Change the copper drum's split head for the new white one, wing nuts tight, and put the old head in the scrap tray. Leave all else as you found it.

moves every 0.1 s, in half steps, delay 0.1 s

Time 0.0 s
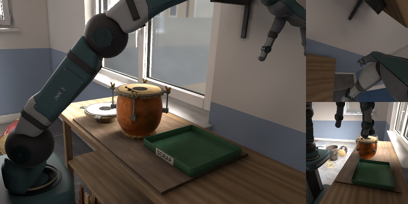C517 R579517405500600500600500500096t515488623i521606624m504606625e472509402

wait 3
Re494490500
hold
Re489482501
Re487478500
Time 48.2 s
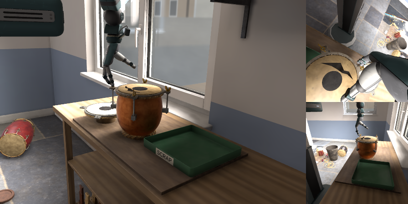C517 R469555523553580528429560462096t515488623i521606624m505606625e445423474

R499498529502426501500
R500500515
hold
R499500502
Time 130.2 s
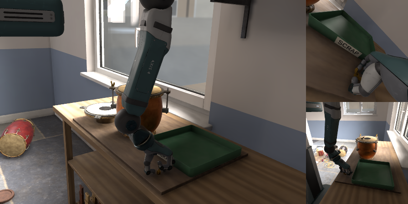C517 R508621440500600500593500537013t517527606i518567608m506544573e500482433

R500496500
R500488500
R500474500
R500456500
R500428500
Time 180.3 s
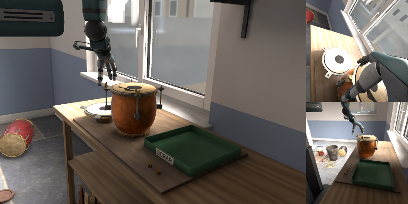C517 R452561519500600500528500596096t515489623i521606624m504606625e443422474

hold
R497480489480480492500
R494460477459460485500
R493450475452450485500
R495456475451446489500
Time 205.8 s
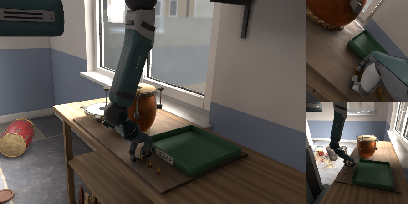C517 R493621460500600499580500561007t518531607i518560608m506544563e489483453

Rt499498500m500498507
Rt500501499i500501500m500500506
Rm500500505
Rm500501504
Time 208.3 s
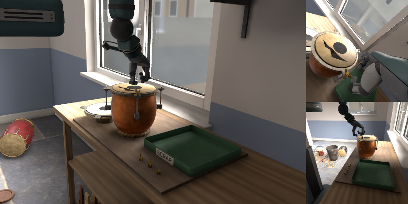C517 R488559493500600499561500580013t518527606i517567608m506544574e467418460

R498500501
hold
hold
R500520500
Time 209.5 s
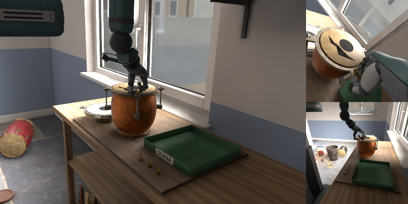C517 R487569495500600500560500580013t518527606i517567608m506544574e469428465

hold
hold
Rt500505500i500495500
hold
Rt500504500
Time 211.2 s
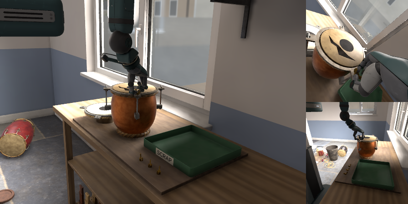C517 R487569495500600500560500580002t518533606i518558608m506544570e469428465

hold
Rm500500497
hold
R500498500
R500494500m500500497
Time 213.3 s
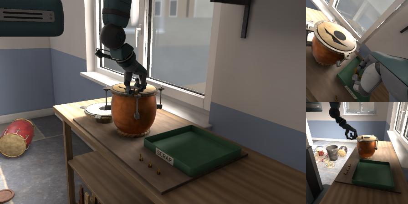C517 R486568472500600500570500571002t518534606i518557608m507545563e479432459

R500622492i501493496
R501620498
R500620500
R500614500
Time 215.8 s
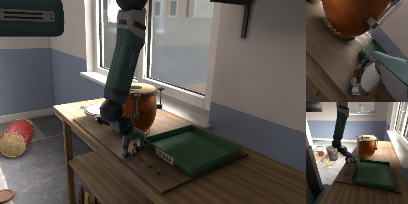C517 R486621470500600500571500571016t517525606i517568607m506544572e482483461

hold
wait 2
R500494500
R500486500
R500474500
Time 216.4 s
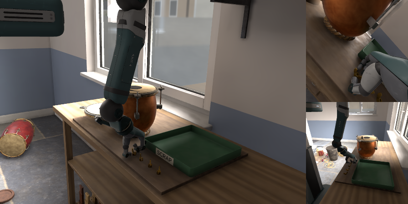C517 R486621470500600500571500571014t517526607i517568607m506544574e482482461

R500456500
R497438495507512504500
R491426487522534511500
R487420481533548516500
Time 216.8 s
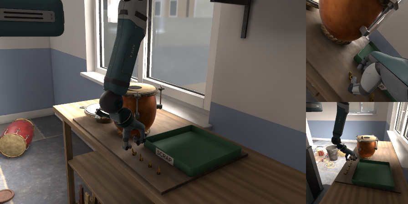C517 R485610470498600504575499566014t517526607i517568607m506544574e484471462

R486418479536552519500
R488434484529540515500
R494468492517520507500
R499492498506506502500
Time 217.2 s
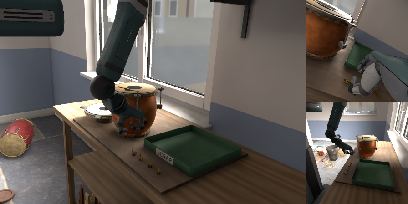C517 R482595467492596527592497540014t517526607i517568607m506544574e485464460

hold
hold
Rt500499501i500501503m500500501
Rt501494509i500508512m499501512
Rt500480516i501523517m498513534
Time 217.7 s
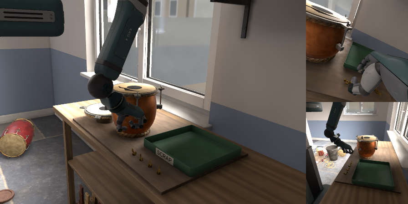C517 R482595467492596528592496538015t517526607i517569609m506544575e485465460

Rt499469515i503532513m499544547
Rt500469508i506527505m501558538
R500500500t499480502i506515500m502549518
Rt498491499m502527502
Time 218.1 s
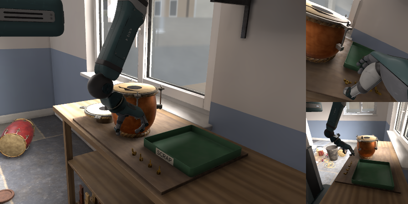C517 R482595467492596528592496539077t517497624i520600625m505579623e485465460

Rt498497499
hold
R499480502498498499500t499508501i500495501m500495500
R498442506497494495500t500509501
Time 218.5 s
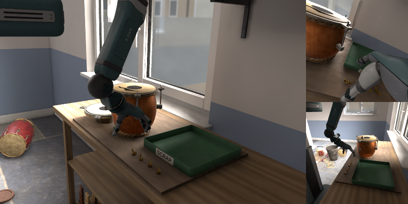C517 R482595467492596528592497539096t515488623i524605624m507606625e485463461

R497414510498490493500t500508501i500494501m500494501
R496406511498488493500t500505500i500495500m500494500
R498406512496488493500t500505500i500495500m500495500
R499408510496488493500t500505500i500496500m500495500
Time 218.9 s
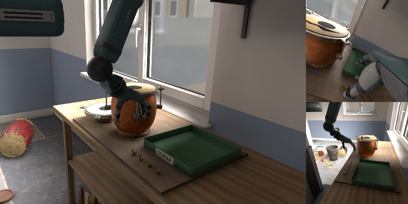C517 R482577469495597525589493545084t515499624i524597626m507598625e482444460

R498408512498488493500t500505500i500496500m500495500
R497410518498488493500t500506500i500496500m500495500
R499420531496484493500t500505500i500496500m500495500
R502440553496482493500t500505500i500496500m500495500
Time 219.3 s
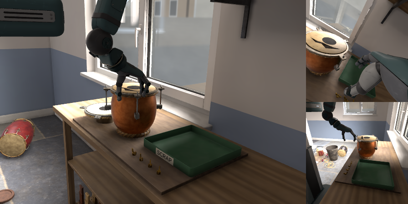C517 R482560471498597523585490552074t515504624i523593626m507592625e477427458

R504464570495480494500t500505500i500496500m500495500
R503488578495480494500i500496500m500495500
R502500582497480495500t500504500i500496500m500495500
R499504584497480495500t500504500i500496500m500495500
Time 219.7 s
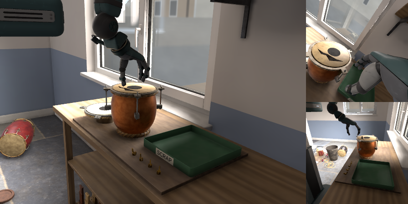C517 R483552486499598519574488566061t515510624i523587626m506586625e466416458

R494506582497480495500t500504500i500496500m500495500
R490506581497482495500t500504500i500496500m500495500
R487504582497482497500t500504500i500496500m500495500
R485504581497482495500i500495500m500495500
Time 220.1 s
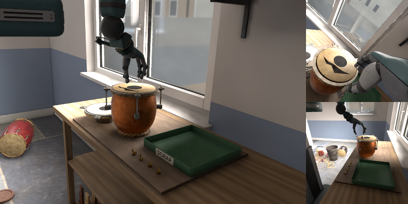C517 R482553501500598517565487575053t515514624i523583626m506580625e462417462

R484504579499482496500t500503500i500495500m500495500
R480506578499482496500t500503500i500495500m500495500
R478504579499482496500t500504500i500495500m500495500
R474504578499482496500t500504500i500495500m500495500
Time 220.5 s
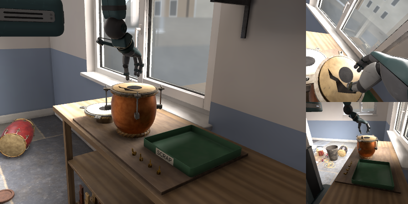C517 R479554518501599515554487583043t515517624i523577626m506574625e457420467

R472504577499482496500t500504500i500494500m500495500
R470504577499484496500t500504500i500494500m500495500
R467504574499484496500t500504500i500494500m500495500
R464504575499484496500t500504500i500494500m500495500
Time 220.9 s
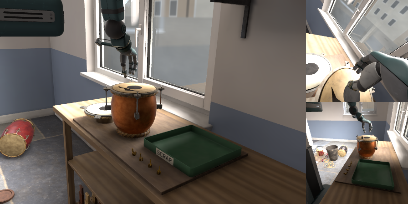C517 R474555534502599514543486589032t515522624i523571626m506568625e452424472

R461504572499484496500t500504500i500494500m500495500
R461504572499484496500t500504500i500494500m500495500
R468504555499488498500t500505500i500494500m500495500
R483500528501494498500t500505500i500494500m500495500
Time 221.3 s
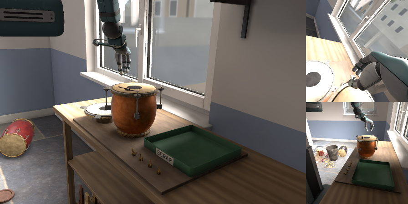C517 R467556549504599513532486594021t515526624i523563626m506562625e447429477

R494518506t500505500i500494500m500495500
R498554499t500505500i500494500m500495500
R502568501500500500500t499505500i500494500m500495500
R508554502t499505500i500494500m500495500
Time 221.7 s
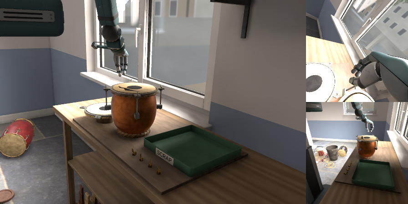C517 R464561553504599513529486595009t516532624i523556626m506556626e446435479

R516528503500502500500t500505500m500496500
R525510501500504500500t500505500i500497499
R530500503502506501500t500505500
R530500505t500505500
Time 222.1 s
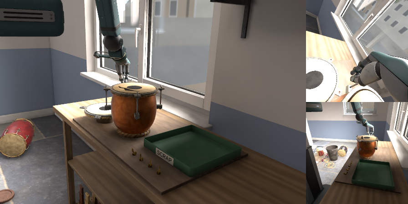C517 R468569554504599513531486594000t515538625i523550626m506551626e449442481

R529500507500504500500t501512496i499494498m499494497
R530500505500504500500t504529485i496486493m498487492
R532500504500504500500t502521491i497490496m499491495
R530500503500504500500t501513494i498494497m499494497
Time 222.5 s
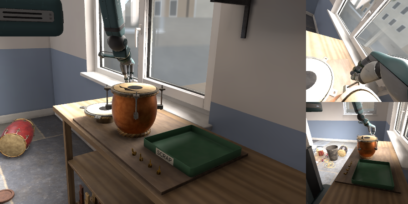C517 R472569555505599513533486593000t515543624i524549625m506549624e450443481

R529500503500504500500t500504498i499497499m499499499
R529500501500504500500t500499500i500499500m499501501
R531500501500504500500
R531500501500504500500t500500499
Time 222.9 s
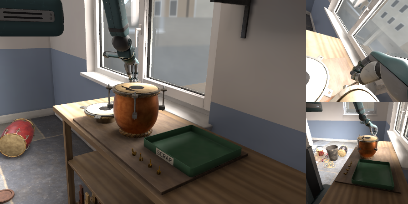C517 R478569556505599513535486592000t516543623i525550625m506549624e453444480

R530500499500504500500i499499499
R528500498500506500500
R517496499
R494490500500498500500
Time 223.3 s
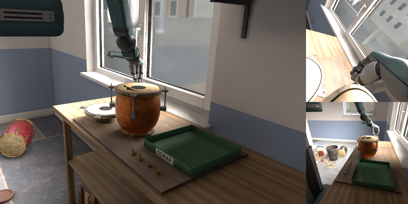C517 R483569556505599513538486591000t516541623i524550625m506549625e455445479

R481460500500496500500
R479416500500496500500
R485412502
R492452500
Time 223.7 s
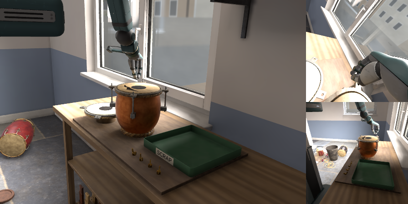C517 R481560557505599513537486592000t516541623i524550625m506549625e453437478

R498488499t501502500i500498500m500500499
hold
Rm501499500
Rt500486501i497511502m499505501
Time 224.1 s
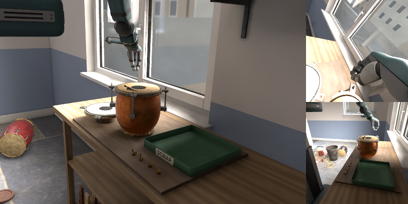C517 R480554557505599513536486592000t516541623i525550626m506549624e452432476

Ri497513502
Rt499488501i497510502
Ri498500498m499502500
Ri499496498
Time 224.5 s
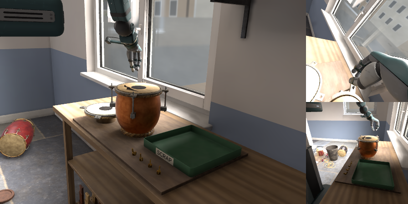C517 R480554557505599513536486592013t516529624i522561628m505554625e452432476

hold
hold
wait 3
R512498455511534526500
R522496408522568551500
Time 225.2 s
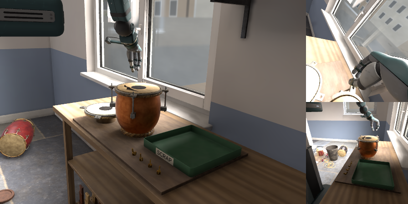C517 R480554557505599513536486592013t515528625i521557626m504554625e452432476

R523496384529582561500
R519498383529584561500
R514500387529582561500
R509500390531582562500
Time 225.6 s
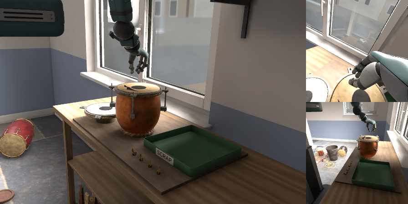C517 R483553534477589540586499551013t515528625i521557626m504554625e459424469

R504502386534582561500
R499502387534580559500
R494504389537578557500
R489506394537578557500
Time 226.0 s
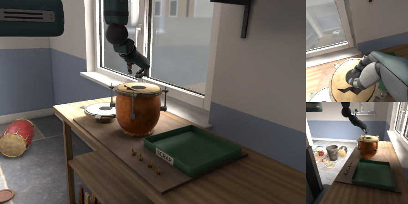C517 R483552514475566571595529506013t515528625i521557626m504554625e463423466

R483516400539574558500
R478528409541572557500
R475542423546570556500
R474554435547566556500
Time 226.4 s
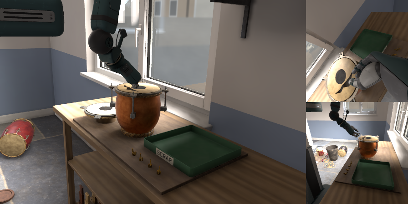C517 R480554494500536593568568474013t515528625i521557626m504554625e468431467

R471562445547564556500
R472566454546558556500
R487560481535544544500
R503548509523526528500
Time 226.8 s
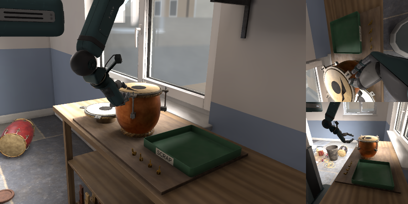C517 R475565482534510593523596481013t515528625i521557626m504554625e469454473

R507526517510512514500
R502510507
hold
hold
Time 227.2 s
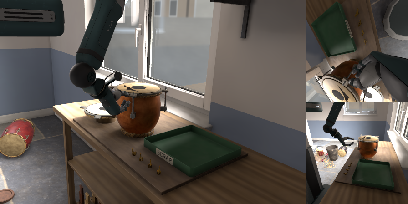C517 R476572484545506589508599490013t515528625i521557626m504554625e468460475

R509500513
R515500527
R516498530
R511498524500498500500
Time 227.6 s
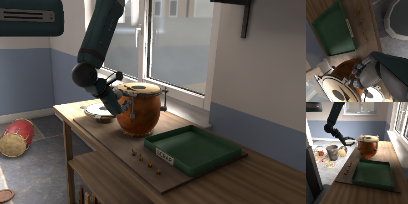C517 R478572486545506589508599489013t515528625i521557626m504554625e468459475

R508496515
R505494510
R503490505
R501486502
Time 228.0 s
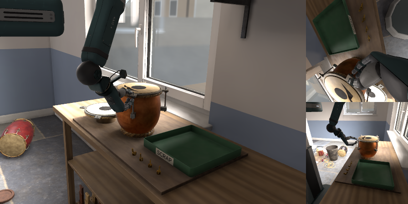C517 R480571490544506590508599489013t515528625i521557626m504554625e467456475

R500482500500500500500
R502478501
R503478503i501499499m500497499
R504478507i501498499m500495499
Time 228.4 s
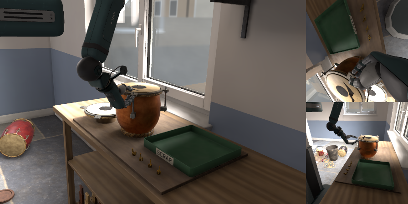C517 R480567491544506590508599489014t515528625i521558626m504556626e467453475

R506478508i501497499m501493498
R506478508i500497499m501491496
R507480511i499498500m501490495
R507484512i498501501m501493495
